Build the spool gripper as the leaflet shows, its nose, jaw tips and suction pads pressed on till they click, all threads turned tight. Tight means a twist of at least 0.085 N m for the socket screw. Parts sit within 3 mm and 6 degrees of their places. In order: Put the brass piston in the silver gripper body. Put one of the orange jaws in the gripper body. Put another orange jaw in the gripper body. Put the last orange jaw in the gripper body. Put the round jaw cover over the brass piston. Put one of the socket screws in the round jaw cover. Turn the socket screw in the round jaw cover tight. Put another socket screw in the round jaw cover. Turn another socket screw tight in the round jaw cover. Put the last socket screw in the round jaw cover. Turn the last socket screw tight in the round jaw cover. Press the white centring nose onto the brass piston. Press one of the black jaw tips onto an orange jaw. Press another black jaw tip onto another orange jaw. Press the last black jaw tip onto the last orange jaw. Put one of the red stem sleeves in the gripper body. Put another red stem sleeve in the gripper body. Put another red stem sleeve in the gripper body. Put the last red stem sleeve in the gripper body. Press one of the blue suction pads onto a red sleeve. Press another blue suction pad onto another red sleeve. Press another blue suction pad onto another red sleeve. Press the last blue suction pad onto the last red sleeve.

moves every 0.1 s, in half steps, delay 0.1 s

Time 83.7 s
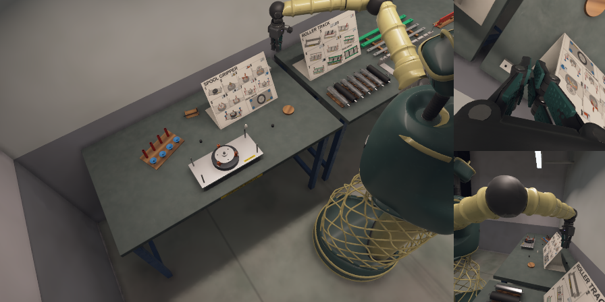C556 R543794615500600501443500418008e662727601

R460506392499478502500e463490490
R459508393499478502500e460498491
R459510393498478499500e452496488
R459512393498480499500e449492485
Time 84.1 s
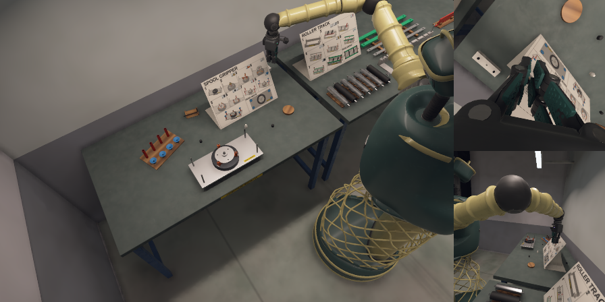C556 R533795590500600501459500409008e651724598

R457514395500480500500e446492483
R459516396499478502500e442494481
R458516398499478502500e439496478
R456518397499480502500e434498475
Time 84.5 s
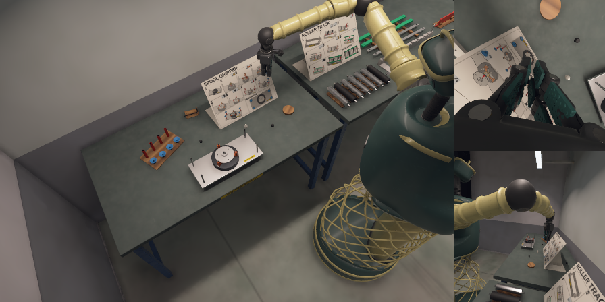C556 R524798567500600500474500403008e638723593

R456520397500480500500e431500472
R457520399500480500500e431502470
R457520399499478502500e429502466
R457522399497478500500e428504463
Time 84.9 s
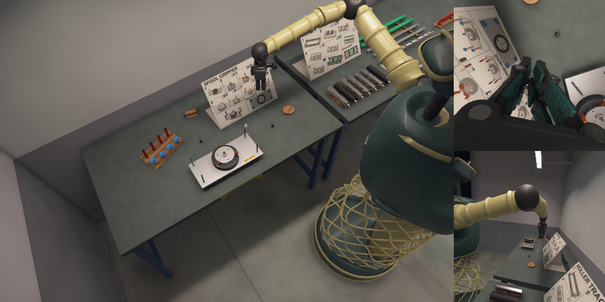C556 R515802545500600501489501401008e622723586

R456522401500480500500e429504461
R454522400500480500500e426508456
R455524398500478500500e425510453
R456526401499478502500e429512451
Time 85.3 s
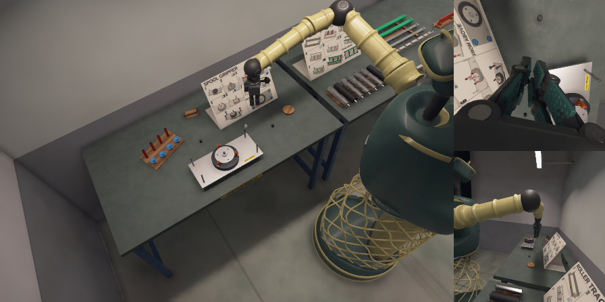C556 R506807526500600500503500400008e610723579

R456526401499480502500e429516448
R456526401499480502500e429518444
R453526402499478502500e430516440
R456528401500480500500e433522439
